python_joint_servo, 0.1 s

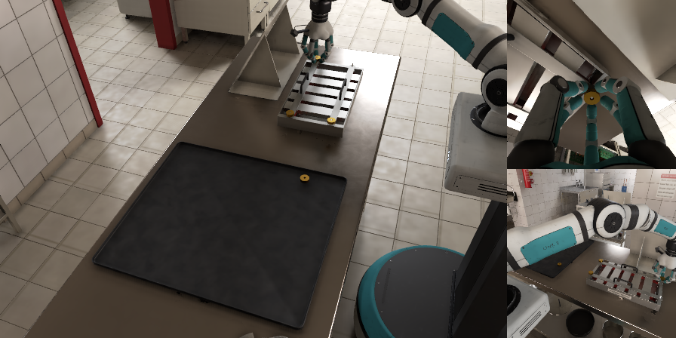R joints 37 67 45 0 68 66, 646 -440 63, 0 0 -100, -22 -97 0, 31, tips 0 -23 146, 22 -7 146, 14 19 146, -13 19 146, -23 -8 146. Torso joints 742. Base. Camera 296 1046 933, 28 -66 -69, -93 -36 -4
arm.servo_j([0.645, 1.170, 0.783, 0.000, 1.186, 1.152])
arm.gripper.move(0.031)
arm.move_thumb(0.000, -0.023, 0.146)
arm.move_index(0.022, -0.007, 0.146)
arm.move_middle(0.014, 0.019, 0.146)
arm.move_ring(-0.013, 0.019, 0.146)
arm.move_little(-0.023, -0.008, 0.146)
torso.move(0.742)
base.move(0.000, 0.000, 0.000)

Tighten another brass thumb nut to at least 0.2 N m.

arm.servo_j([0.645, 1.173, 0.774, 0.001, 1.192, 0.689])
arm.move_index(0.023, -0.007, 0.147)
arm.move_middle(0.013, 0.019, 0.147)
arm.move_ring(-0.014, 0.019, 0.146)
arm.move_little(-0.023, -0.008, 0.147)
